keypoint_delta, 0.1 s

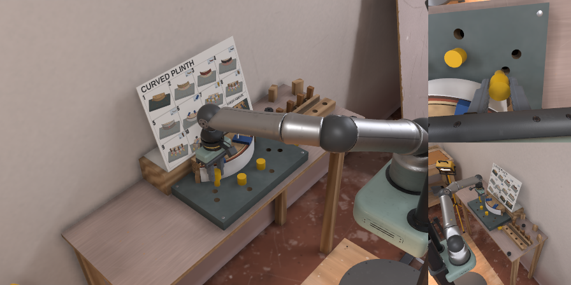R -67 1004 1091, 1 100 0, -70 1 -71, 28. Base. Camera 1958, -5 63 78, 100 7 0

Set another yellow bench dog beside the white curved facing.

R492512494479501479518500519 B500500500
